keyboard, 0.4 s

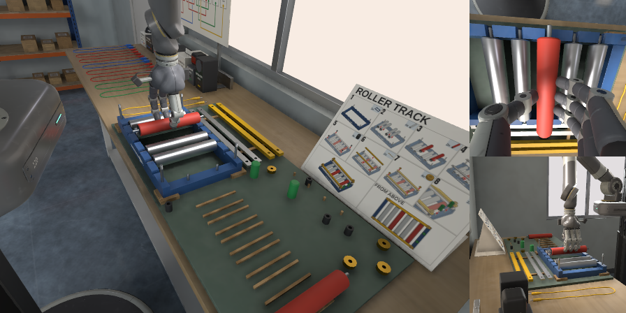R -172 432 790, -3 100 5, -55 -5 84, 28, tips 0 -29 175, 30 22 178, 0 23 178, -30 23 178. Base. Camera 1363, 5 58 81, 100 -8 0

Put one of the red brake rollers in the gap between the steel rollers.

> f13 w1 x15
